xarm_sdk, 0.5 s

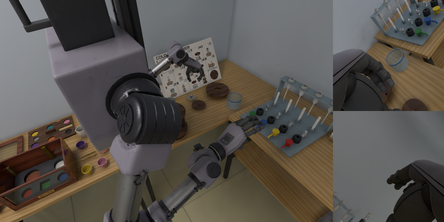R 399 -185 339, 87 -8 -49, 50 20 84, 96, tips 15 -12 123, 26 105 124, 5 106 125, -16 106 122, -40 102 103. L 510 321 249, -2 -1 -100, -93 38 2, 36, tips 15 -21 124, 23 -72 126, 5 -72 125, -11 -40 66, -27 -37 60. Base. Camera -31 -485 925, 28 67 -69, 88 -47 -10
right.set_servo_cartesian([399.4, -185.1, 339.1, 120.4, 12.3, 92.0])
right.set_gripper_position(850)
right.move_thumb(15.0, -12.1, 123.1)
right.move_index(25.9, 105.4, 124.4)
right.move_middle(5.0, 106.3, 125.3)
right.move_ring(-16.1, 106.2, 121.7)
right.move_little(-39.7, 102.0, 103.2)
left.set_servo_cartesian([510.5, 320.6, 249.4, 179.0, -1.2, -112.2])
left.set_gripper_position(321)
left.move_thumb(15.0, -20.9, 124.3)
left.move_index(22.7, -72.0, 125.5)
left.move_middle(5.0, -72.1, 124.9)
left.move_ring(-11.3, -39.9, 65.6)
left.move_little(-27.0, -37.3, 59.6)
base.move(0.0, 0.0, 0.0)

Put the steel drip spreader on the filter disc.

right.set_servo_cartesian([399.5, -184.8, 339.1, 120.4, 12.2, 91.9])
left.set_servo_cartesian([538.8, 384.3, 154.6, 179.7, -0.3, -99.8])
left.set_gripper_position(326)
left.move_thumb(15.0, -20.6, 124.4)
left.move_index(22.9, -72.2, 125.5)
left.move_ring(-11.5, -39.7, 65.5)
left.move_little(-27.2, -37.1, 59.0)
base.move(-0.1, 0.0, 0.0)
